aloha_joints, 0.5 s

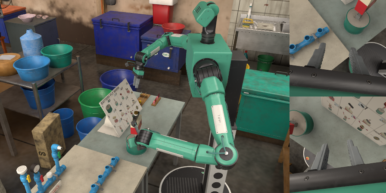R joints 61 64 -77 125 -111 71 38, 483 -248 346, 18 20 -96, 39 -91 -12, 39. L joints -18 57 5 117 -90 61 125, 444 344 306, 30 -64 -70, -91 -42 -1, 50. Torso joints 848. Base. Camera 337 1480 1277, 4 -86 -51, -100 -5 0
[-0.306, 0.993, 0.084, 2.037, -1.565, 1.063, 2.188, 0.46, 1.060, 1.114, -1.339, 2.177, -1.944, 1.237, 0.668, 0.35, 0.848, 0.000, 0.000, 0.000]

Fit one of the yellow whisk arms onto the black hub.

[-0.304, 0.993, 0.082, 2.036, -1.566, 1.064, 2.189, 0.46, 1.001, 1.403, -1.317, 2.035, -1.672, 0.961, 0.010, 0.42, 0.848, 0.000, 0.000, 0.000]
